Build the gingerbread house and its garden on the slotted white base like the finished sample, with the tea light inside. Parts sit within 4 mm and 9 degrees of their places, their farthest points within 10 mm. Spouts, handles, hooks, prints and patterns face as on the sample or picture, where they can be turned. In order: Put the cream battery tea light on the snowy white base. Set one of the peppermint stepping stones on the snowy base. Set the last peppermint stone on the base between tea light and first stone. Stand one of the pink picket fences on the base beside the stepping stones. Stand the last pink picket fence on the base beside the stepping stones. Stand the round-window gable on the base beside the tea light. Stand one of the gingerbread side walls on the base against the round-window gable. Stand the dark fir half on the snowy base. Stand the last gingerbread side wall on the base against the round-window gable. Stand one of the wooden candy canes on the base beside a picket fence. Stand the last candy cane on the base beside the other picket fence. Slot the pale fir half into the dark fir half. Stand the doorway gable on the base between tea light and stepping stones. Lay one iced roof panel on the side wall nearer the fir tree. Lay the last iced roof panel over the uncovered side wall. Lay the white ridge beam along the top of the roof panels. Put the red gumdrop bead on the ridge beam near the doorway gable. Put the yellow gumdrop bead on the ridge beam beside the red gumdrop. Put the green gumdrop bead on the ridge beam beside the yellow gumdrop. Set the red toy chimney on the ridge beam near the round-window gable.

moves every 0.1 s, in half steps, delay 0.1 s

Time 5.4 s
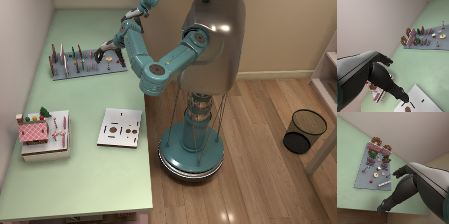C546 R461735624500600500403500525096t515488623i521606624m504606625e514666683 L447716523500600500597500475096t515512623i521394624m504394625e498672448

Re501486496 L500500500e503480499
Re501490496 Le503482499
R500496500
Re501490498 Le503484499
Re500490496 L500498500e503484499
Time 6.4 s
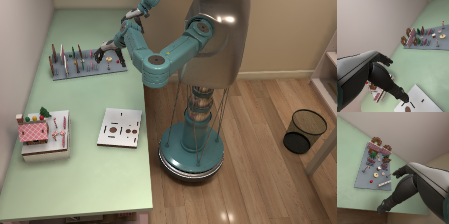C546 R461735624500600500403500525096t515488623i521606624m504606625e514661681 L447715523500600500597500475096t515512623i521394624m504394625e499664448

hold
hold
hold
B499500504
B497499516
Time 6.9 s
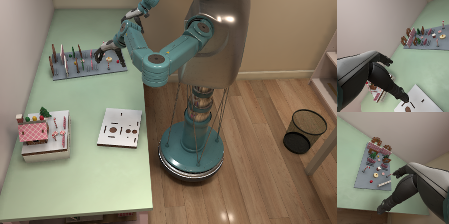C546 R461735624500600500403500525096t515488623i521606624m504606625e514661681 L447715523500600500597500475096t515512623i521394624m504394625e499663448

B495497532
B493495547
B491495558
B489494564
B489494566
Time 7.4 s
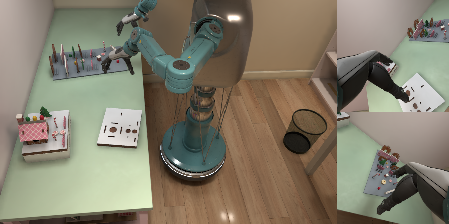C546 R457734607500600500400500509096t515488623i521606624m504606625e502661674 L460715505500600500600500491096t515512623i521394624m504394625e519663441

B490494563
B491495554
B493496542
B496498527
B499499511
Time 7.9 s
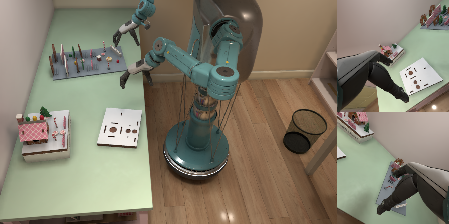C546 R457734586500600500401500488096t515488623i521606624m504606625e486661659 L480715487500600501599500512096t515512623i521394624m504394625e554663436

hold
hold
hold
hold
hold
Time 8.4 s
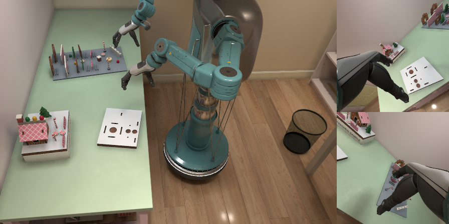C546 R457734585500600500401500488096t515488623i521606624m504606625e485661658 L481715486500600500599500513096t515512623i521394624m504394625e557663436

hold
R492508510500506500500t500502501i500498501m500497500
R482518519500512500500t500508501i500492501m500492500
R470532531500518500500t500511501i500489501m500488500
R462544541500524500500t500512500i500487500m500488500
R452554550500530500500t500512500i500489500m500488500
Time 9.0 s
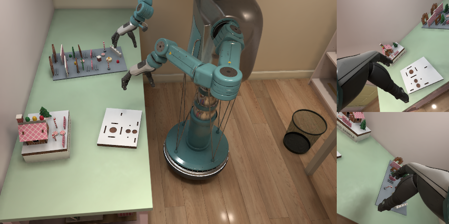C546 R453738589500600500400500495088t515495624i521597626m504599625e485664659 L481715486500600500599500513096t515512623i521394624m504394625e557663436

R448558557500534500500t500512500i500489500m500488500e502532507
R444560560500536500500t500502500i500499500m500497500e500530500
R442560559500536500500t500511500i500494500m500497500e500534496
R445560558501536503500t500502500i500498500m500498500e499536491
R445560558501536503500t500504500i500496500m500495500e498538488
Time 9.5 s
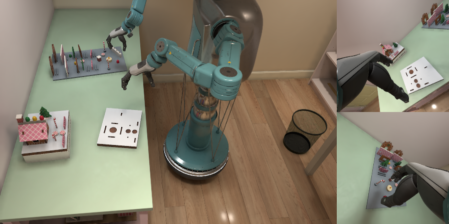C546 R439753604501600500403501526062t515509624i521586626m504586625e485672660 L481715486500600500599500513096t515512623i521394624m504394625e557663436

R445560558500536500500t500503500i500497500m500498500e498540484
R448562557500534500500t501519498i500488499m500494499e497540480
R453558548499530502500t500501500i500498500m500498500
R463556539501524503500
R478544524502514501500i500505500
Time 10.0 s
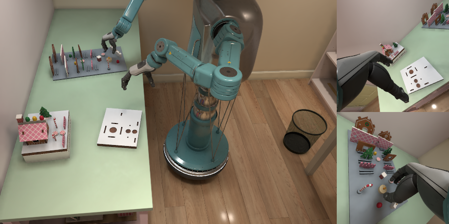C546 R426770619501600500416501555040t516522624i521575625m504580625e485683655 L481715486500600500599500513096t515512623i521394624m504394625e557663436

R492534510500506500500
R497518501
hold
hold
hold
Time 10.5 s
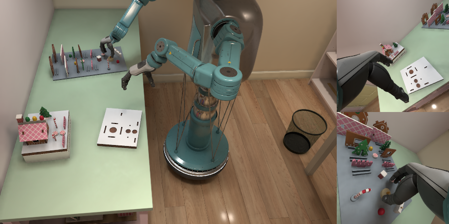C546 R423777622500600500420501560051t515514624i521580625m504580625e485689651 L481715486500600500599500513096t515512623i521394624m504394625e557663436

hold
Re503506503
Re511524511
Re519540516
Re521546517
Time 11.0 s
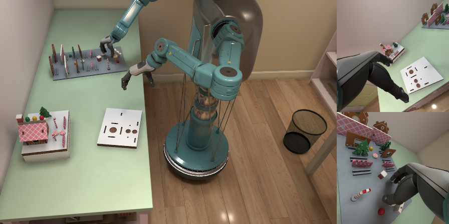C546 R423777622500600500420500560051t515514624i521580625m504580625e486691652 L481715486500600500599500513096t515512623i521394624m504394625e557663436

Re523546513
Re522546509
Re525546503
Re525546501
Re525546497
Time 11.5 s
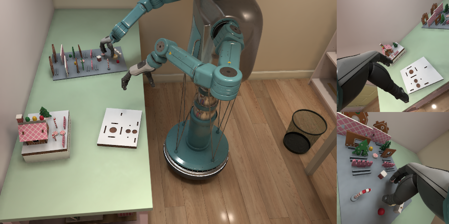C546 R423777622501600500420501560051t515514624i521580625m504580625e492703655 L481715486500600500599500513096t515512623i521394624m504394625e557663436

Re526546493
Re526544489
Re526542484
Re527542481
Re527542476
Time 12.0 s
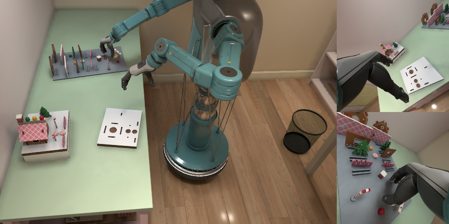C546 R423777622501600500420501560051t515514624i521580625m504580625e498714653 L481715486500600500599500513096t515512623i521394624m504394625e557663436

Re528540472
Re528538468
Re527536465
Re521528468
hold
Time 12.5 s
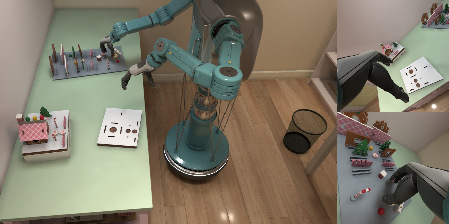C546 R423777622501600499420501560051t515514624i521580625m504580625e505725645 L481715486500600500599500513096t515512623i521394624m504394625e557663436

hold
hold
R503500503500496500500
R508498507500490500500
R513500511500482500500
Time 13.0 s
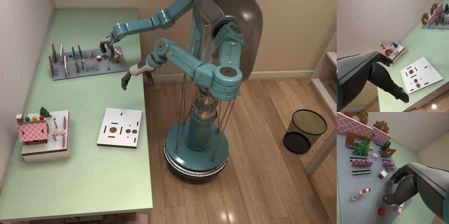C546 R423777622500600500420500559051t515514624i521580625m504580625e507726644 L481715486500600500599500513096t515512623i521394624m504394625e557663436

R517500517500476500500
R520500521499472502500
R524500522499468502500
R522500521500470500500
R519500518500474500500
